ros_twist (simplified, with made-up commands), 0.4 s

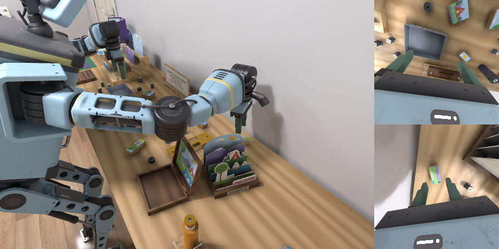R 646 -412 80, 3 -7 -100, -89 -46 1, 44. L 391 202 156, 0 0 -100, 0 -100 0, 110. Base. Camera 113 -894 605, 42 69 -59, 84 -54 -4

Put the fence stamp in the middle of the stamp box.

right_twist: {linear: {x: 0.003, y: 0.015, z: -0.071}, angular: {x: 0.00, y: 0.00, z: -0.03}}
right_gripper: {position: 0.044}
left_twist: {linear: {x: 0.000, y: 0.000, z: 0.000}, angular: {x: 0.00, y: 0.00, z: 0.00}}
left_gripper: {position: 0.110}
cmd_vel: {linear: {x: 0.000, y: 0.000}, angular: {z: 0.000}}
